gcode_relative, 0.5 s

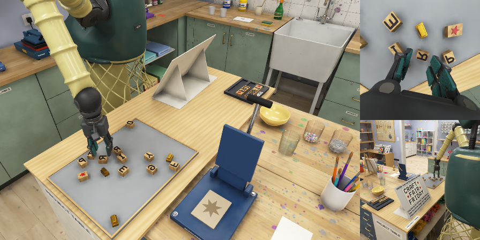R 557 -623 76, 0 1 -100, -81 -58 0, 46. Base. Camera 1212 -1015 770, -46 64 -62, 81 58 0

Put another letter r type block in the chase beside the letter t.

G91 G1 X4.2 Y-17.7 Z-9.6 A-0.1 B0.1 C-1.2 S45.9
